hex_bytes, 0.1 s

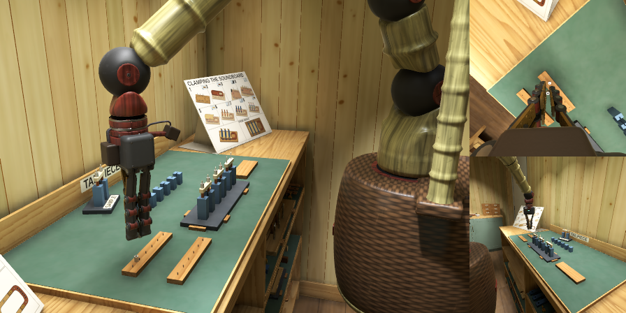R -182 343 692, -1 100 0, -61 0 79, 7. Camera 444, 0 29 96, 100 0 0

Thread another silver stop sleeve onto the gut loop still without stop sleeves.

72089B77F808801895FF2
